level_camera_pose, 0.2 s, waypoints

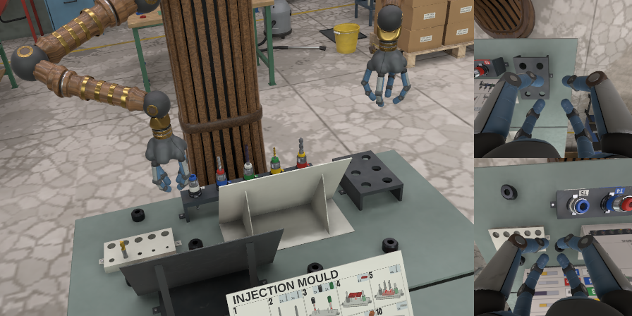R -292 857 1256, 1 100 0, 83 0 -56, 32, tips 0 -25 179, 25 0 179, 0 26 179, -26 0 178. L 453 756 1535, 0 100 0, 53 0 85, 58, tips 0 39 179, 39 0 179, 0 -38 179, -39 0 178. Base. Camera 1884, -5 53 85, 100 10 0
R427714564501600500583500444032t500500500i500500500m500500500r500500500 L613689634500600500553500585058t500500500i500500500m500500500r500500500 B500500500

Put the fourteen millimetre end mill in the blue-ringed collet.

R408723548501600500580500440031m500500499 L613689634500600500553500585057t500500499r501500500 B500500499
